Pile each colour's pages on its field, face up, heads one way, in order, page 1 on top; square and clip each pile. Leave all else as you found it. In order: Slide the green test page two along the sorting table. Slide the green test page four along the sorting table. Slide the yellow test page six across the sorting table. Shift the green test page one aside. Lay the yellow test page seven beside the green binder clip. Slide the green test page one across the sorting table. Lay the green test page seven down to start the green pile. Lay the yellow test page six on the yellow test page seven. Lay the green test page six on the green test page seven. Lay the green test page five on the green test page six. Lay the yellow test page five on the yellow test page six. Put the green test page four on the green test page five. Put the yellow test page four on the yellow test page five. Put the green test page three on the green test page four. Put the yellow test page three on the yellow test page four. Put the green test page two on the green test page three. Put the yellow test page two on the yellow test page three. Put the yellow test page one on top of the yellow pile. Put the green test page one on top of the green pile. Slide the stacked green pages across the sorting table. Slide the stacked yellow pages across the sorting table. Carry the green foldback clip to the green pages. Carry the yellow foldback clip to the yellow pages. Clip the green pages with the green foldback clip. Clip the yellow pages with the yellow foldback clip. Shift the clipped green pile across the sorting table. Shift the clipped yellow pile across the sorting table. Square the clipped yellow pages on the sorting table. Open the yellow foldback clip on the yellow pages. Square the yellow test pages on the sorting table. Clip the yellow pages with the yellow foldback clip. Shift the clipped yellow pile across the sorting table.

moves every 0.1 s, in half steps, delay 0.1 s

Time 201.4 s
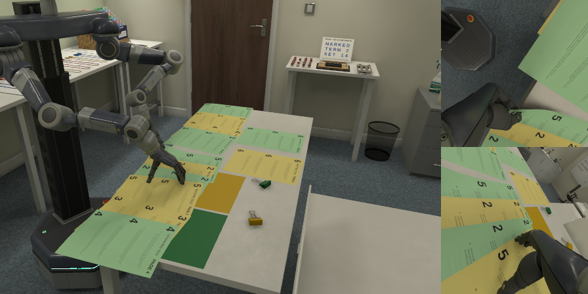C527 R452677530490599489594513532096t515488623i521605624m504606625r488607622l472604602e358621538 L439676593569544442533410472000t515462625i517448626m507456574r490459566l479461559e442603676

L497496501t501491497i501506498m500500499r500500499l500500499
L498480504t501489496i502511496m500500497r500500497l501500497
L501460507e502476514
L508436512497500497500m500500497r500500497e499462526
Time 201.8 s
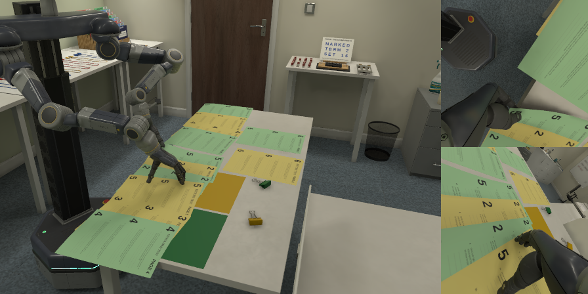C527 R452677530490599489594513532096t515488623i521605624m504607625r488607622l472604602e358621538 L439673594569544442533410472000t515460625i517448626m507456572r490459564l479461558e442602677

Rm501500500 L515416515494502493500m500500497r500500497l501500498e496446533
L519408517494502493500m500500497l501500498e493438541
L521408518492502492500m500500497r500500497l500500498e486434542
L522406514493502490500m500500497r500500497l500500498e484432541
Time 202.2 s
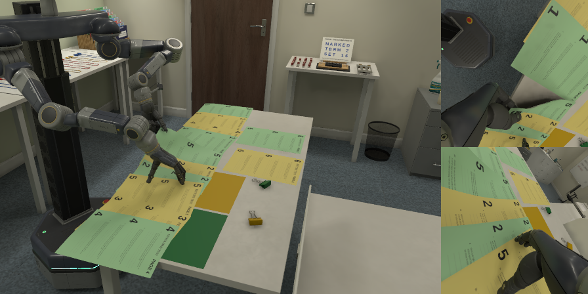C527 R452677529490599489594513532096t515488623i521605624m504607625r488607622l472604602e358621538 L443655598570539440530408475000t515460625i517448626m507456569r490460561l480461555e441590684

L526404511493502490500m500500497l500500498e477432538
Rm500499500 L530404507491502490500m500500497r500499497l500499498e473430536
L533404499491504490500m500500497e470436533
L535402496491504490500l500499499e468442532
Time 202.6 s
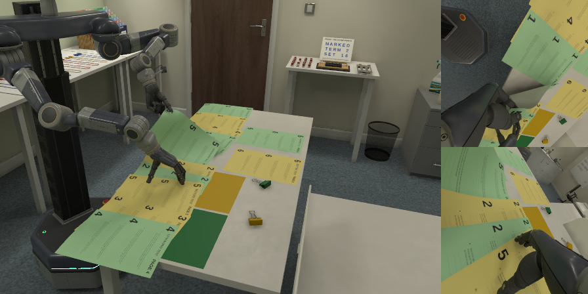C527 R452677529490599489594513532096t515488623i521605624m504607625r488607622l472604602e358621538 L449633600571530436522405480000t515460625i517448626m507456565r490459558l479460553e436575694

R496496500 L537402496490504489500m500499498r499499499l500499499e467472536
R492466494 L536402498490504489500e471496531
R484434486 L537406496491504491500r500499499l500499499
R468430479500508500500e474500465 L538416484491504491500r500499499e498506505
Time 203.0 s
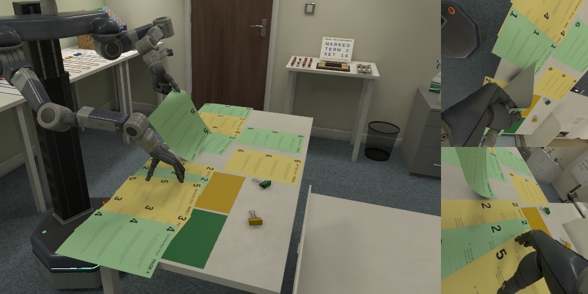C527 R451673529490599489594514532096t515488623i521605624m504606625r488607622l472604602e357621538 L458611599570521432515402486000t515460625i517448626m507455563r490458557l478459551e429567701

R448446475502514501500 L540432469491504490500e521524483
R429462473504520502500 L544454450494502493500
R416470472504522502500m500501500 L550474432497502497500r500499500
R411474469504524502500 L552488418497502497500
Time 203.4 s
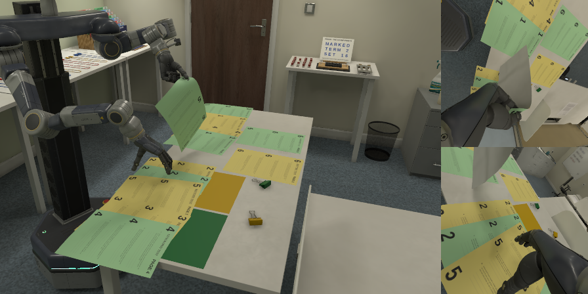C527 R439662523488599491597513520096t515488623i521605624m504606625r488607622l472604602e348625530 L468598590570514430510401490000t515460625i517448626m507455563r490458556l478458551e432568698

R411474469504524500500 L552496412497502497500e551514415
R410476471504524500500 L550500411497502497500
R410476471504524502500 L552500412
R410474471503524503500 L552500412499502497500
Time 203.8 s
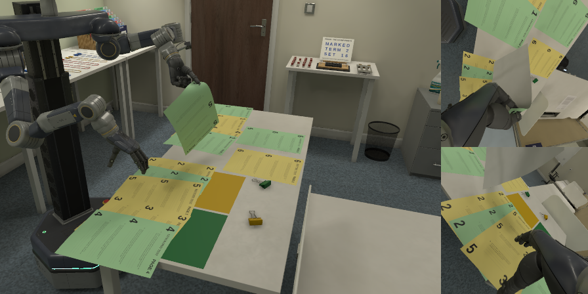C527 R419656517488599496599512503096t515488623i521605624m504607625r488607622l472604602e333634528 L480597571569511428508401492000t515460625i517448626m507455563r490457556l478458551e442570680

R411474469504524502500 L549500410497502497500
R411474469504524502500 L543500408
R415476474504522502500 L535500406498502499500e510504404
R448486484502514501500 L521500402e502502402
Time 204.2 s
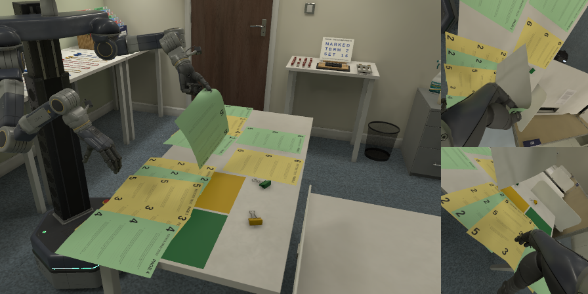C527 R400650510487599501598513485096t515488623i521605624m504607625r488607622l472604602e321640529 L491597550568510427507400493000t515460625i517448626m507455563r490457556l478458551e448572660

R483496495 L511498400e494502395
L504500397e485502391
L499500403
L495500441
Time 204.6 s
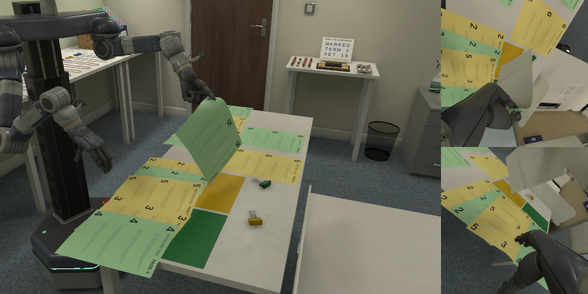C527 R396649509487599502597513480096t515488623i521605624m504607625r488607622l472604602e318641529 L494597527567510427507400493000t515460625i517448626m507455563r490457556l478458551e446572638

L497498483
L498498504
hold
R499498502
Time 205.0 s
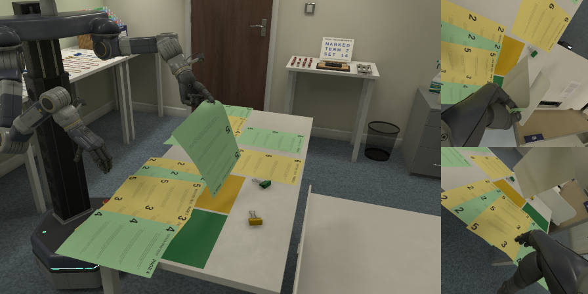C527 R396649509487599502597513481096t515488623i521605624m504607625r488607622l472604602e318641529 L494597522567509427506400493000t515460625i517448626m507455563r490457556l478458551e444573630

hold
L499500502
R499498502
hold
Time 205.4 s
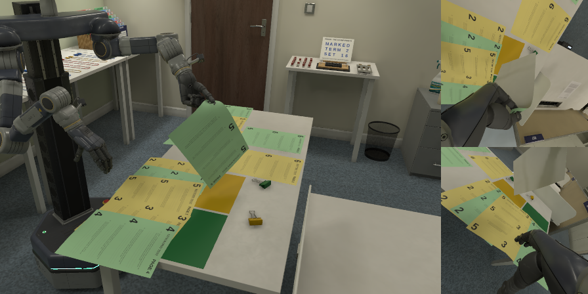C527 R396649509487599502597513481096t515488623i521605624m504607625r488607622l472604602e318641529 L494598522567509427506400493000t515460625i517448626m507455563r490457556l478458551e444573630

hold
L499498502
hold
B500501500
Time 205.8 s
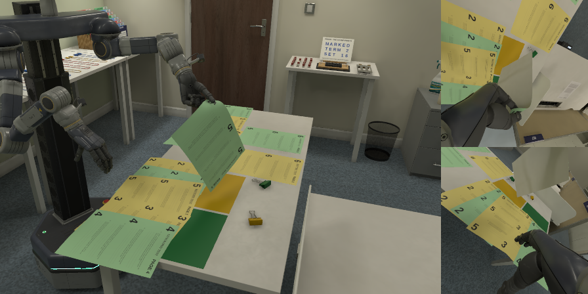C527 R396649509487599502597513481096t515488623i521605624m504607625r488607622l472604602e318641529 L494597522567509427506400493000t515460625i517448626m507455563r490457556l478458551e444573630

B501506500
B502514500
B503523500
L505502509498500499500 B504531500
